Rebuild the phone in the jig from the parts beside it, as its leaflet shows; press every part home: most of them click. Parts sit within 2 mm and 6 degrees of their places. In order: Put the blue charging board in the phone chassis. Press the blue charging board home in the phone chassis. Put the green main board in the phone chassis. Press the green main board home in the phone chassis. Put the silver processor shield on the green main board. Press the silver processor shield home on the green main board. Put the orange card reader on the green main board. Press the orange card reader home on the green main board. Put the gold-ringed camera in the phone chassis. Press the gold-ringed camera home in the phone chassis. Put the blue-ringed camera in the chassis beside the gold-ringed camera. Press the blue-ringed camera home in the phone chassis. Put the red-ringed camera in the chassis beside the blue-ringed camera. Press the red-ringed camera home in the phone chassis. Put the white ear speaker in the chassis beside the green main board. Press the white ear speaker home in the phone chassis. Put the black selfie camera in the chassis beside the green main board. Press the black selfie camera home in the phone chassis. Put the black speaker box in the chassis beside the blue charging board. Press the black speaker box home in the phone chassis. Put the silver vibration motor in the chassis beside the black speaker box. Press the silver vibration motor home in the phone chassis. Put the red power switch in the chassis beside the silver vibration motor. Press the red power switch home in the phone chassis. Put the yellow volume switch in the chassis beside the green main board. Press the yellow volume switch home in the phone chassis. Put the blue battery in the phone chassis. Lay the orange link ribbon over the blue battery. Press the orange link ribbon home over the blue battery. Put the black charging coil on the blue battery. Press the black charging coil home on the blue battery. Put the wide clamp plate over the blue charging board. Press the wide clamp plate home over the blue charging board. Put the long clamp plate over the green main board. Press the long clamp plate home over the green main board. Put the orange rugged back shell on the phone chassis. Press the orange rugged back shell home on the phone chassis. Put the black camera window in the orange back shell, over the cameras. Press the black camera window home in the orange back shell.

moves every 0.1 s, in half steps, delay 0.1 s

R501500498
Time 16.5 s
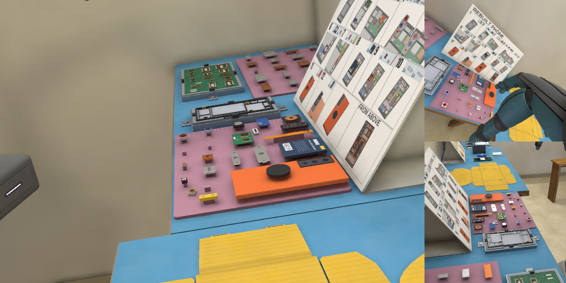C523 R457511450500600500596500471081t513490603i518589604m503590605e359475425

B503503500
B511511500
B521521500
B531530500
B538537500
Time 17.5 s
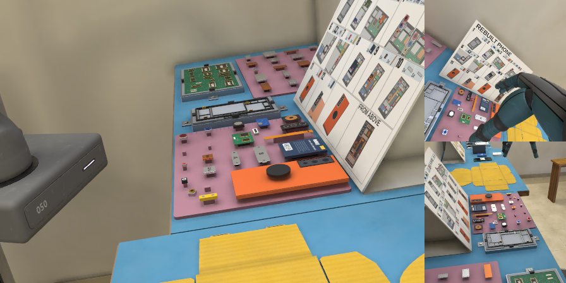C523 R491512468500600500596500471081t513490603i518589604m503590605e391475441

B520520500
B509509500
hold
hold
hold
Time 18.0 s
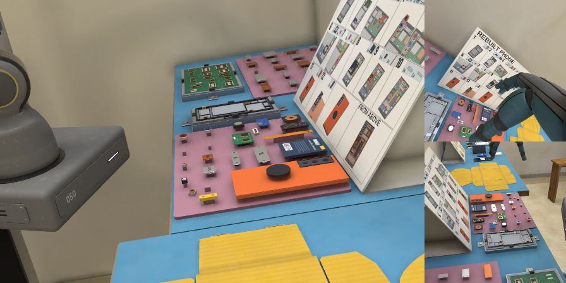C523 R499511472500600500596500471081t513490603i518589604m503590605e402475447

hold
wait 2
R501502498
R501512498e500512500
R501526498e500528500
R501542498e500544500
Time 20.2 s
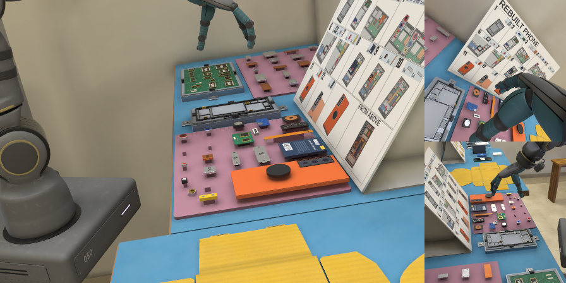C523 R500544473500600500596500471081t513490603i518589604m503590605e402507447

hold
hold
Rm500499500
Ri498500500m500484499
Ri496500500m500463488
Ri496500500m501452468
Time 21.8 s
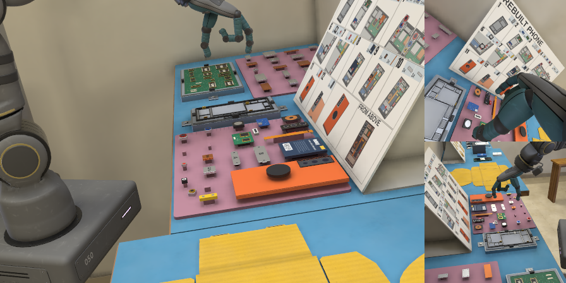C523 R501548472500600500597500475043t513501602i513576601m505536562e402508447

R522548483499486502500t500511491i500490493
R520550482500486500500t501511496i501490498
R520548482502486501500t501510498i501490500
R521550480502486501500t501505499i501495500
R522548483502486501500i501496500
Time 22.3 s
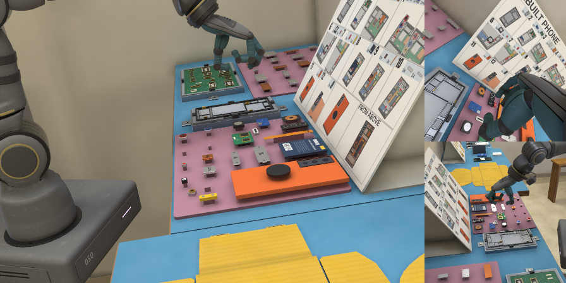C523 R505558468498600500599502485018t514517591i514560592m505536562e404508447

R522548483500486500500i500498500
R520548482500486500500t500501500
R520548482500486500500t500503500
R521548480501488503500t500502500i501497499
R523550481501488503500t500508497i501491496m500500498
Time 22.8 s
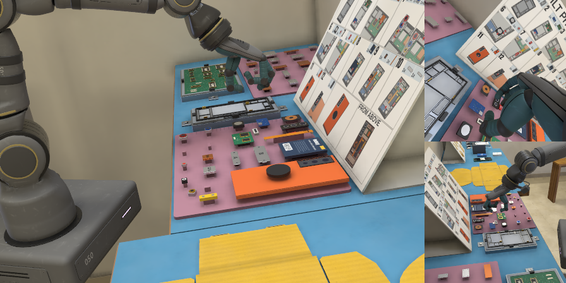C523 R509568465498600500600502495015t514519590i514557592m505536562e407509448

R523548481501486503500t500501499i500499499m500501500
R519544483500486500500t500501500i499503501
R515536486500486500500
R510524490500490500500t500499501m500500501
Ri500501500
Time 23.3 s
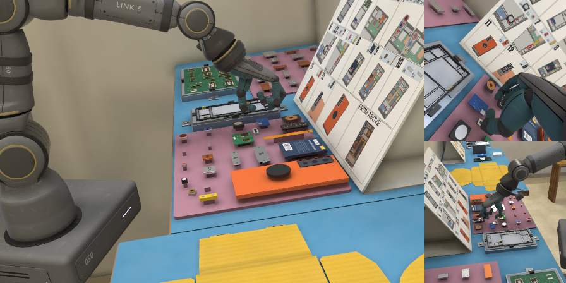C523 R513577461496600500600504504012t514522590i514557591m505537562e413509449

hold
hold
R499502497
R498514499
R498526499
R498530499
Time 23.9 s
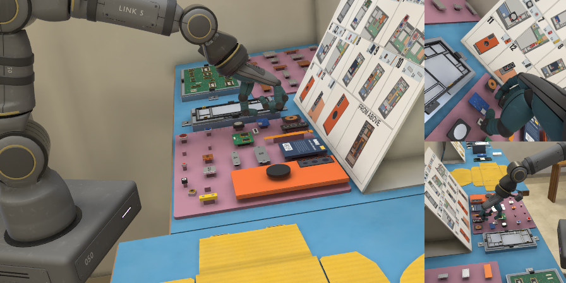C523 R513578461496600500600504506013t514522590i514557591m505537562e414510449

R498526499
R499518497
R499512497
hold
hold
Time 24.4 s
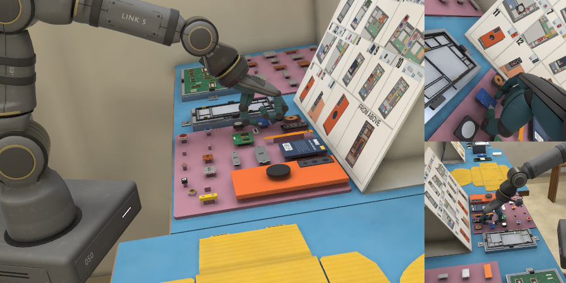C523 R513583461496600500600504506013t514522590i514557591m505537562e415510449

hold
R500500500t500505500i500495500
hold
hold
Rt500499500i500499500
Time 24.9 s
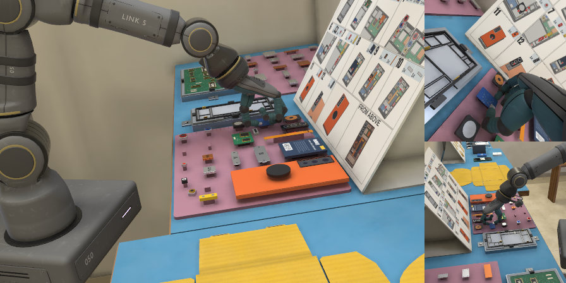C523 R513584461496600500600504506009t514524590i514555592m505537562e415510449

Rt501501499i501498499m500500498
Rm500500497
Rt501503499i501497499
Rm500500497
Ri500497499m500500497
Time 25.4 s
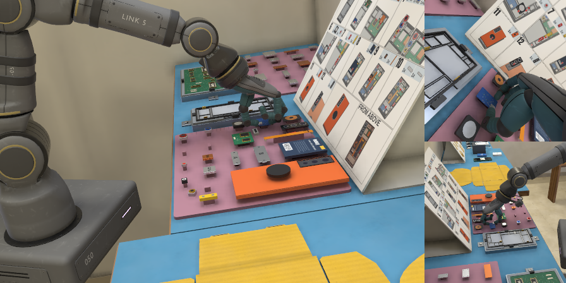C523 R513584461496600500600504506009t515524590i515554591m505537560e415510449

hold
Ri500497499m500500498
hold
Rt500502500m500500499
R501494498
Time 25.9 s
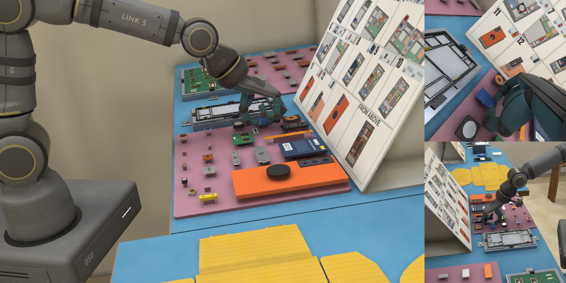C523 R513584461496600500600504506007t515525590i515552591m505537556e415510449

R501488498
R501480498t500503499
R498472499
R489462507
R473456519501498498500
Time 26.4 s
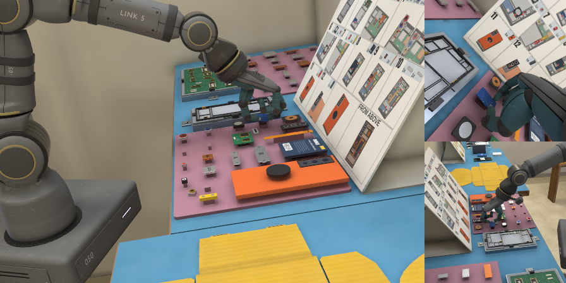C523 R513581461496600500600504506007t515525590i515553591m505537556e414510449

R450464538
R428478555500498496500
R415494566
R410506570500500496500
R409512569
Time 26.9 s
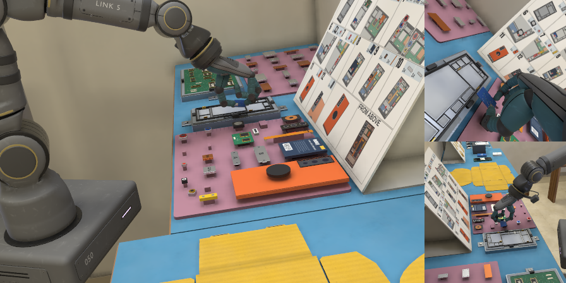C523 R501575471499600500600501507007t515525590i515554592m505537556e404508447

R411516569502500497500
R424520560
R439522545501500498500
R463516527
R483510513500500500500
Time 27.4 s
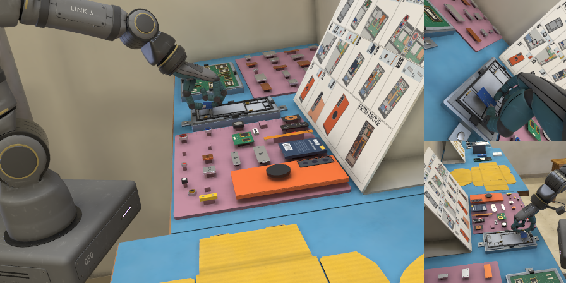C523 R485579484501600500600499507008t515525590i515554592m505537556e393508445

hold
R500500500
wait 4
R502498497
hold
hold
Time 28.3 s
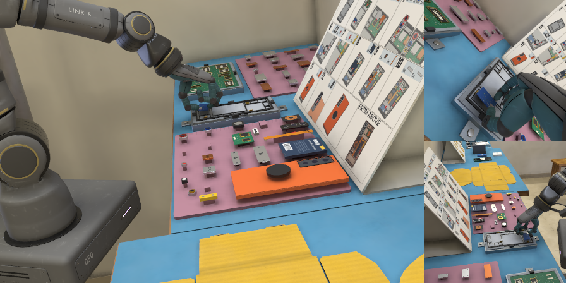C523 R484580485501600500600499507008t515525590i515554592m505537556e392509445

hold
R501500498497490494500
R501502498494482487500
R501506498494482487500
R501508498495488493500
R501506498
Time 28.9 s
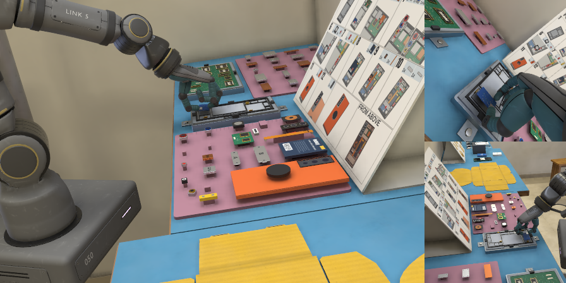C523 R484580485506600498599494514008t515525590i515554592m505537556e390509444

R501504498t500502499
Rt500501500i500499500
Rt500499500i500501500
R501500498t500499500i500502500
Rt500498500i500502500
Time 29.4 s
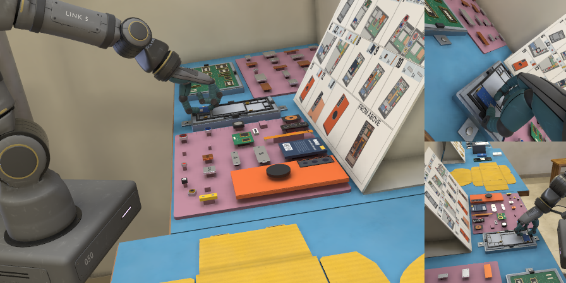C523 R484581485508600497598493516008t515525590i514554592m505537556e390509444

Rt499496500i499504500m500500503
Rm500500504
Rm500500505
hold
Rt500499500m500500502
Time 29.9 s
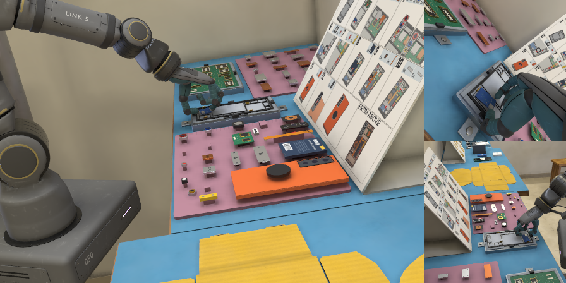C523 R484581485508600497598493516014t514521590i514558592m505537560e390509444

hold
Rm500500501
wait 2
R501494498
R500490500502500501500t501502500i501496499
R504490509503496506500t501505500i501494499
R506494517506492513500
R506498517506492513500i500495500
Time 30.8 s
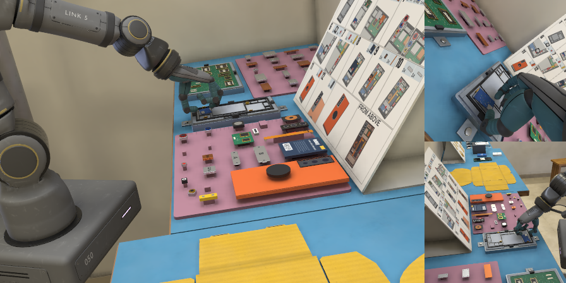C523 R484580485507600498598494516012t514522590i515556592m505537562e390509444

Ri500496500
R501504503t500501500i501496500
R500508500t500502500i501495500
R499512497t500503500i501495500
R501510498t500503500i500495500
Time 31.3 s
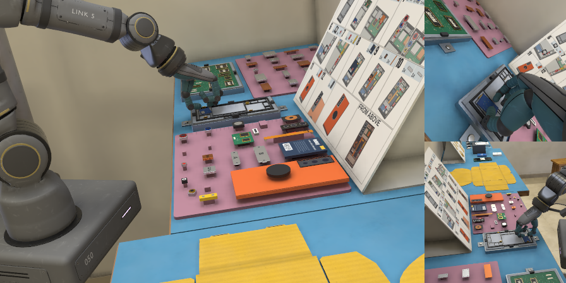C523 R485580488501600500598499520004t515526590i516549591m505537562e393508444

R499506497500504500500t500504500i500495500
R498502499500510500500t500504500i500496500
R498500499500516500500t500504500
R498500499500518500500t500504500
R498500499500518500500t500504500
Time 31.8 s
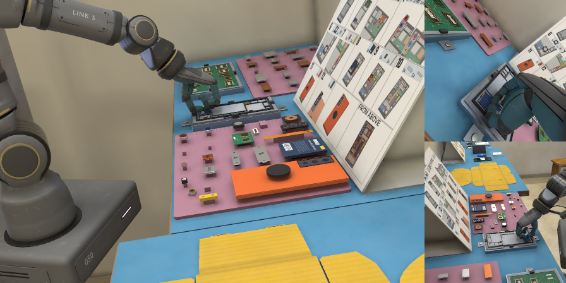C523 R484582488501600500599499515000t515531590i516543592m505537562e394508445

R498500499500516500500t500504500
R498500499500512500500t500500499
Rt501510494i502490493m500500499
Rt503519486i504482485m500500497
Rt505524480i506478478
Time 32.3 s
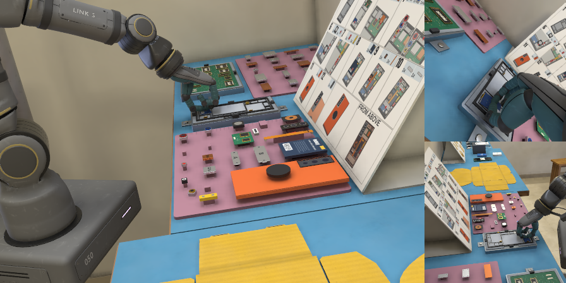C523 R484582488501600500600499505000t515533590i516542591m505537562e394508446

Rt505524480m500500497
Rt505524480i506479479m500500497
R501498498500502500500
R500498500500508500500t505524480m500500497
R498498499500512500500t504521484i505481483
R498500499500516500500t503516487i504485487m500500498
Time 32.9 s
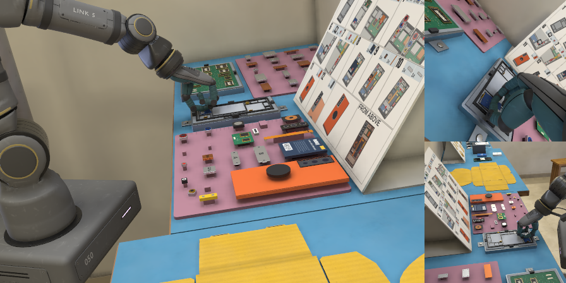C523 R484582488501600500600499504000t514535590i516542591m506537557e394508446

R498500499500516500500t502512491i503489491m500500498
R497500501500518500500t501508494i502493494m500500498
R498500499500514500500t501506495i501495495m500500498
Rt500501498i501500499m500500498
Rt500499499i500501500m500501498
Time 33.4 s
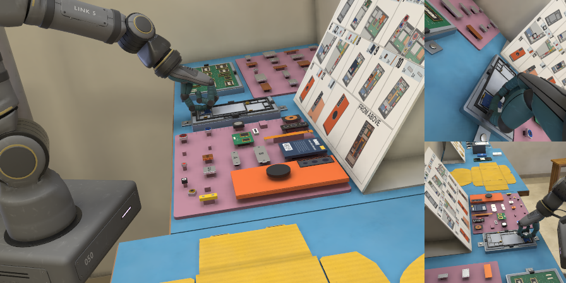C523 R483582488501600500600499492000t515534590i517542591m506537554e394508447

Rm500501500
Rm500500503
hold
R501500498500502500500t502510494i502491494m500499504
R498500499500506500500t503518487i504484486m500500502
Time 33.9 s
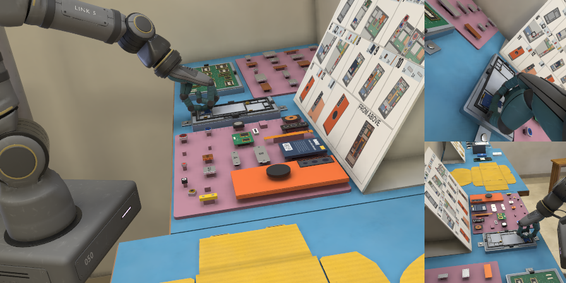C523 R483582488501600500600499491000t514533589i517543591m506537555e394508447

R498498499500512500500t504521484i505482483m500501498
R498498499500514500500t504517488i505485487m500500498
R498498499500516500500t502512492i503490492m500500498
R500500500500516500500t502507495i503493495m500500498
R497500501500516500500t501502498i502498498m500500498
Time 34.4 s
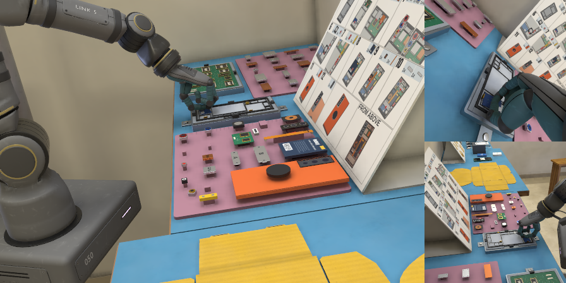C523 R483582488502600500599498484000t514535588i516542590m506537554e395508448

R500500500500512500500t500497500i501502501m500500498
Ri501503501m500501499
Rm500500501
Rt500503498i500497498m500500503
Rt502514492i502487490m500499504
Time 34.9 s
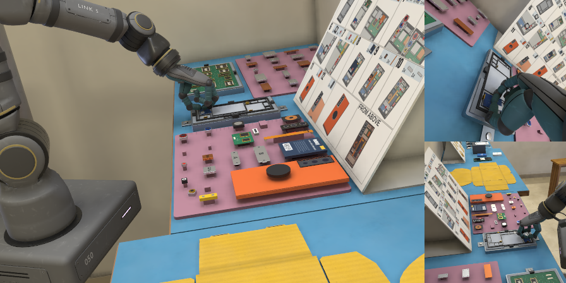C523 R483582488502600499597498476000t514532588i517544591m506538552e396508449

Rt500497502i499503502m499499509
Rt500498503i499503503
R499496497
R499492497t500501502
R501488498i500499500
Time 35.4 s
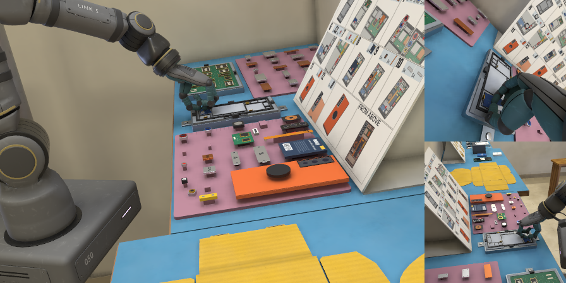C523 R483582488502600499597498476000t514532590i516545592m505536562e396508449

R501484498t500503500
R501480498t502509494i502491494m500500499
R501480498t504518486i504483486m501500497
Rt504520483i505481483
Rt503515488i504486488m500500497
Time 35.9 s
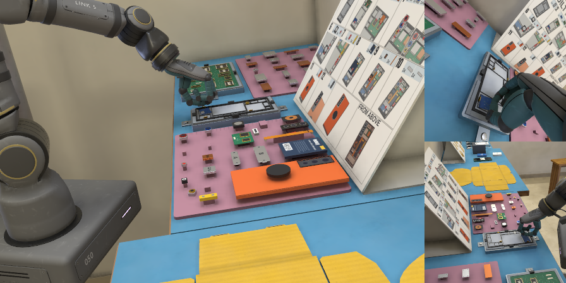C523 R482578488502600499597498476000t515535589i516543590m505536561e395508448

Rt502511492i503490493m500500497
Rt502506495i502494496
Rt501502498i501498499m500500497
R501498498t500497500i500502501
R501494498i500503501m500500497
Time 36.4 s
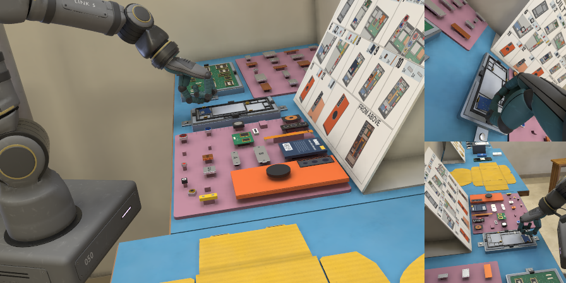C523 R482578488502600499597498476000t515534589i516543590m506536556e395508448

R501488498502504501500
R501490498502516501500t500497500i500503500m500500501
R501496498500530500500t500494501i499507501m500500505
R501502498500542500500t500492501i499510501
R504504498500548500500m500500505
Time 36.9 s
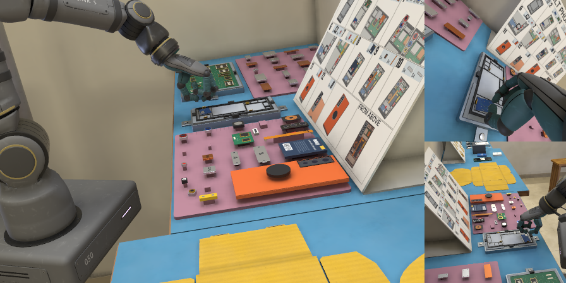C523 R482576488501600500594499467001t514529590i516549591m505536557e396508448

R504504498500550500500i499504500m500500504
R504506498500550500500
R504506498500550500500
R503506499500548500500
R503506499500548500500t500501500i500499500
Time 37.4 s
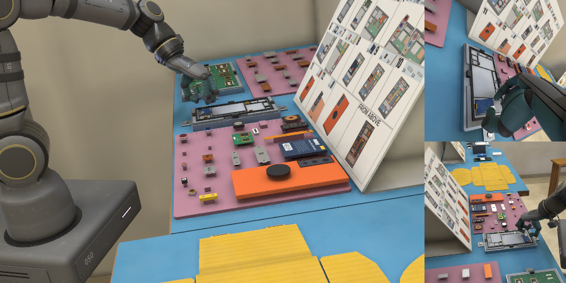C523 R483578488501600500577499436009t514524590i515555592m505536562e404508452

R502504497500548500500
R502504497500550500500
R502504497500550500500
R503506499500550500500
R504506498500548500500
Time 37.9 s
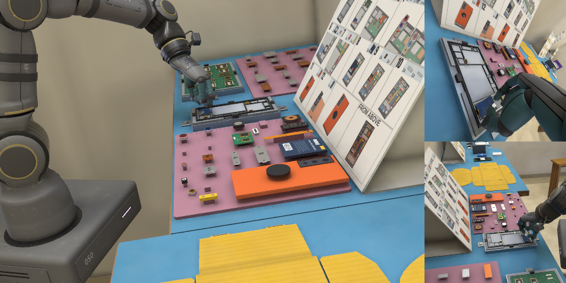C523 R483579488501600499550499413007t515525590i515554592m505536562e414510455

R504506498500548500500
R501504498500546500500
R501502498500534500500
hold
R501504498
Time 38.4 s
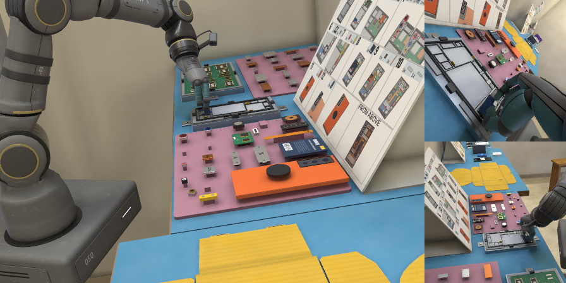C523 R484580488501600499521499402007t515525590i515554592m505536562e422513459

R501508498
R501512498
R499510497
R499506497500504500500
R498502499500510500500
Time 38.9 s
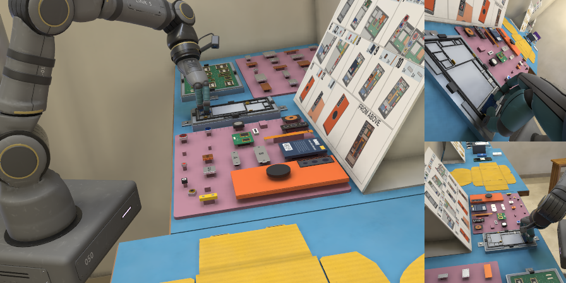C523 R484581488501600499520499402007t515525590i515554592m505536562e423514459

R498502499500516500500
R498502499500518500500
R498500499500518500500t500499501
R498500499500516500500
hold
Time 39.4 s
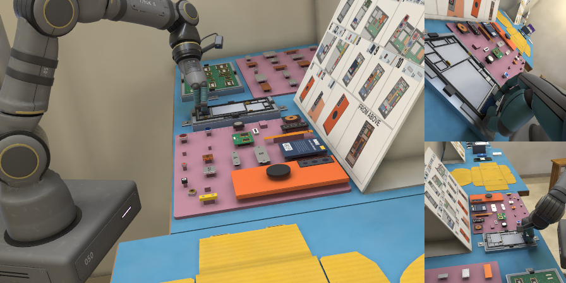C523 R483581488501600499509499400007t514526590i515554592m505536562e425515460

hold
hold
Rt501498501
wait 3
R500496500
R500492500
R501486498
R501480498
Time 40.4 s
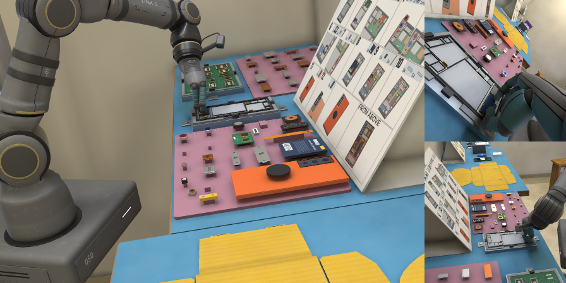C523 R483581488501600499506499400008t515525591i515554592m505536562e426515460

R501478498t500501500
R501482498
hold
hold
hold
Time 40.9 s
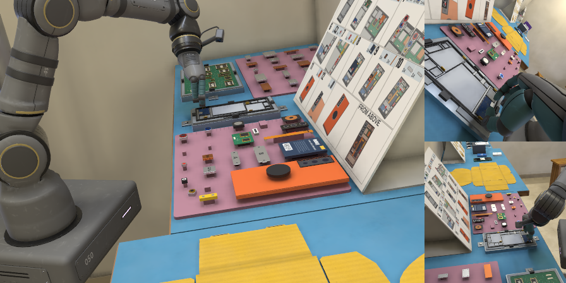C523 R483578488501600499506499400008t515525591i515554592m505536562e425515460

R499500497
hold
R499500497497502501500
R501498498493502500500
R502500492487500499500
R504500477479500500500
R504510470479500500500
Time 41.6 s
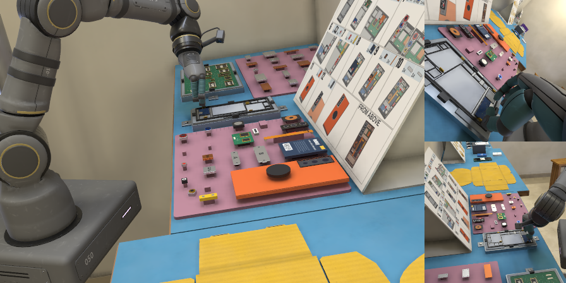C523 R483578488501600494505494400007t515525591i515554592m505536562e426515461

R502524476
R500532488
R499528497
R500518500498500499500
hold
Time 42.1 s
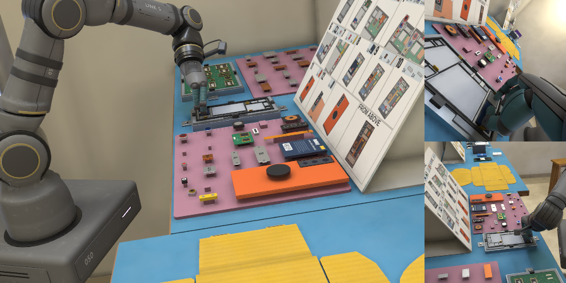C523 R483582484501599486505486401005t515527590i515554592m505536562e427516462

Rt499497501
Rt499495501
Rt499494502
hold
R500504500t500493503
R499496497t500493503
R500484496499496502500t499488503i499503500
R503470490502484501500t499481503i499509500
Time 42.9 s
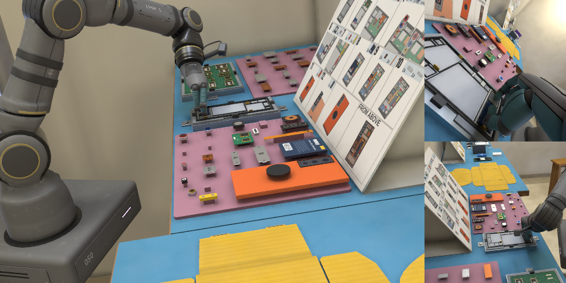C523 R484582484501599486505486401005t515527589i515554592m505536562e428516462

R506456485502468501500t498479501i499510500
R511454474503456499500t498488499
R517460463504452500500t500501499
R521474457504450500500t501506499
R522486455503450502500t501506499
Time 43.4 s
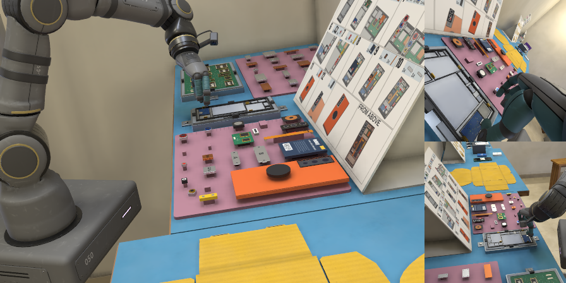C523 R485575481503599488526488404029t513508591i514564592m505536562e420512457

R522494455503450502500
R523498453503450502500
R523498453503450502500
R523498453503450502500
R524498454503450502500
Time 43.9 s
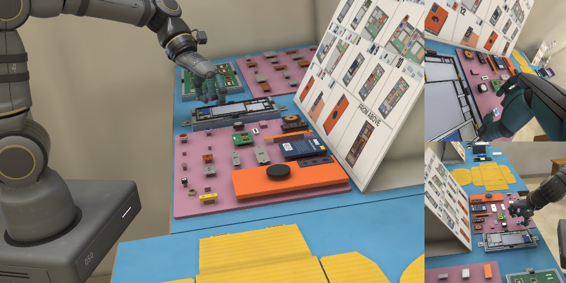C523 R490573472505600492558491419023t514514590i514564592m505536562e407509451

R524500454503450502500
R523500456503450502500
R523498453503450502500
R523498453502450504500
R523498453502450504500
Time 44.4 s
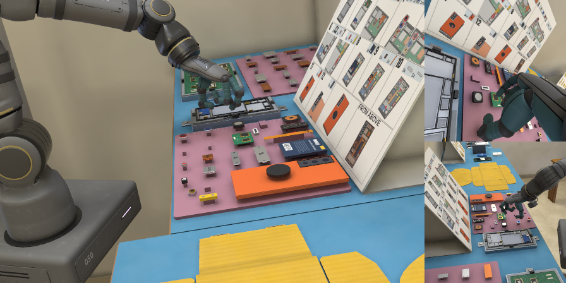C523 R494573463505600496583494445023t514514590i514564592m505536562e398508448

R524502454501450503500
R523506456501450503500
R524510454501450503500
R523512456501450503500
R522518462501450503500
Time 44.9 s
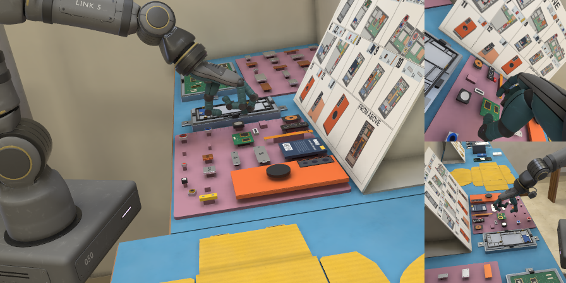C523 R499574454503600499597497477023t514514590i514564592m505536562e396508446

R518520469501452503500
R512516479499466502500
hold
hold
R501500498500498500500
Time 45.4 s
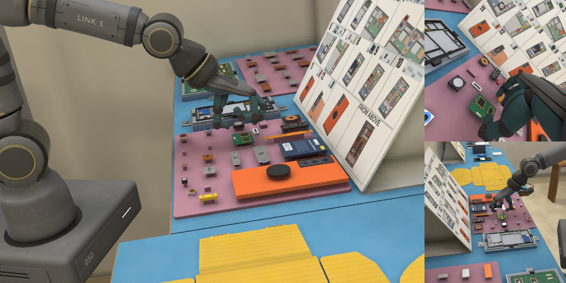C523 R502577448501600500600499505023t514514590i514564592m505536562e400508444

hold
hold
hold
R500514500
R498528499
R498534499
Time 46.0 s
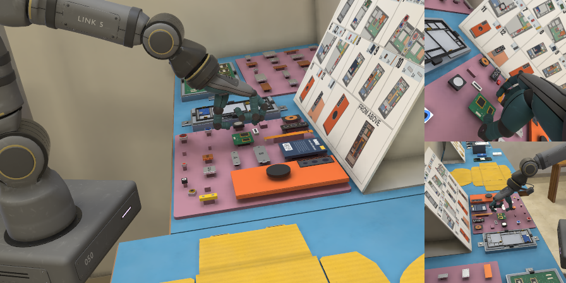C523 R502578448501600500600499506023t514514590i514564592m505536562e401508444

R498530499
R501520498
hold
R501506498
R500502500
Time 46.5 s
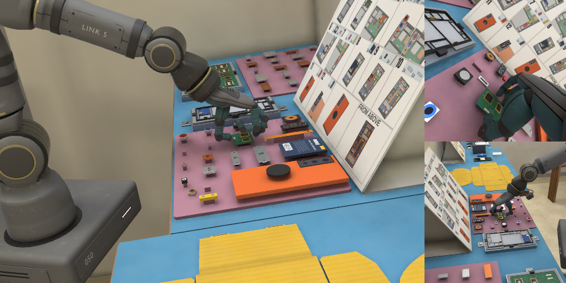C523 R502583448501600500600499506023t514514590i514564592m505536562e402508445

hold
Rt500501500i500497499
Rt500503500i500495499
Ri500495500
Rt500503500i500495500
